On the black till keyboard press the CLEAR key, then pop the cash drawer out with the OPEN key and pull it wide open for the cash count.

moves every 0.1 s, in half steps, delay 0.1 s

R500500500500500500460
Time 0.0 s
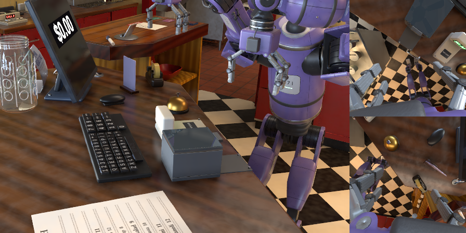C523 R496591678500600500412500548128e540545607 L562600548500600500412500548128e646548553

R492502489499500502460
R479506475498500504460
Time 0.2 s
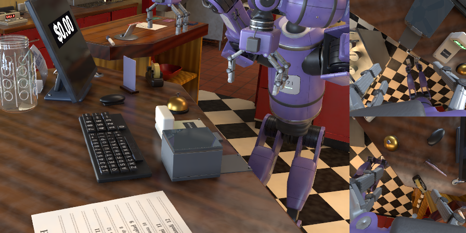C523 R495591677500600500412500548128e540545607 L563600548500600500412500548128e646548553

R465512457497498505500
R453518440496498509460
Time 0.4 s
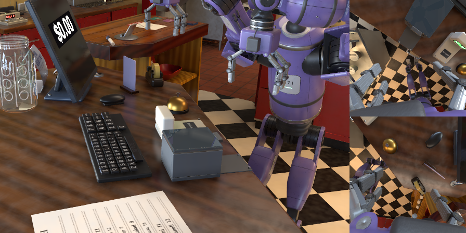C523 R492592672498600499412499548115e540548605 L563600548500600500412500548128e646548553

R445520430495498511460e512526479
R440520425493498510460
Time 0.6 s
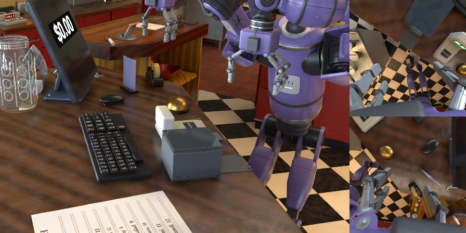C523 R487594667495600498412497548086e541550604 L562600548500600500412500548128e646548553

R439520423493498510464
R437520422492498512500
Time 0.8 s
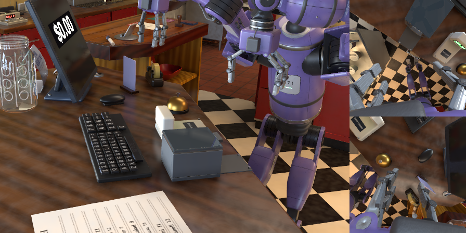C523 R481596658492600496412495547053e542553602 L563600548500600500412500548128e646548553

R436520421492498512500e505526485
R436520421494498513500e504526486
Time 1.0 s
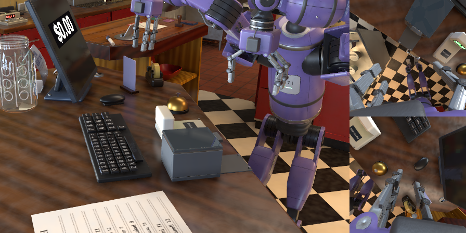C523 R473599650488599493412492547040e542557599 L562600548500600500412500548128e646548553

R437520422494498513500e503524488
R437520422492498512500
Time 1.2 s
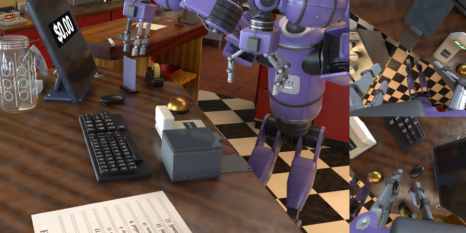C523 R465602639483598491412489546040e542562597 L563600548500600500412500548128e646548553

R437520422492498512500
R437522422494498513500
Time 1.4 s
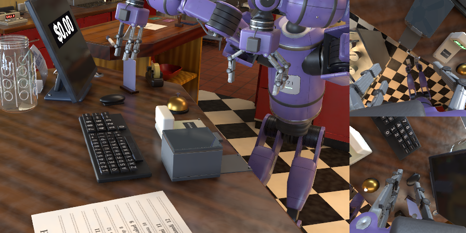C523 R459603632480597489412487546040e542563597 L563600548500600500412500548128e646548553

R436520421493498514500
R436518419491498514500
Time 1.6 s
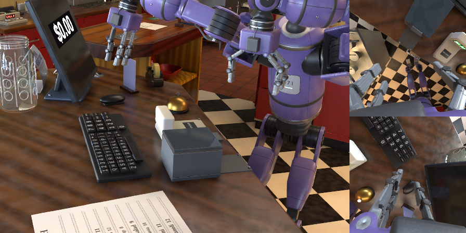C523 R451606621475596486412483545040e541568595 L562600548500600500412500548128e646548553

R437520422492498512500
R437522424494498513500
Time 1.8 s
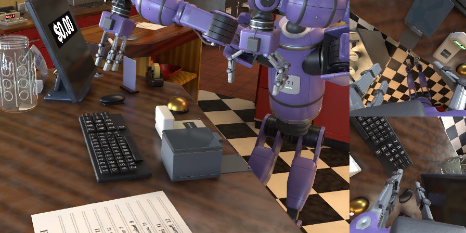C523 R445608614472595484413482545040e540569595 L563600548500600500412500548128e646548553

R438528426494498513500
R441540428493498510500
